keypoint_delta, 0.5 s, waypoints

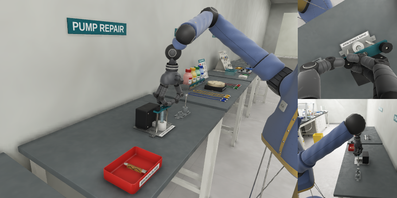R 116 344 968, -1 100 1, -89 0 -46, 8, tips 0 -17 157, 15 7 157, -15 20 160. Camera 1289, 1 31 95, 100 -4 0

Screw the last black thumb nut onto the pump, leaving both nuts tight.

R497499504512499504492499494t500493501i500511500m500507500
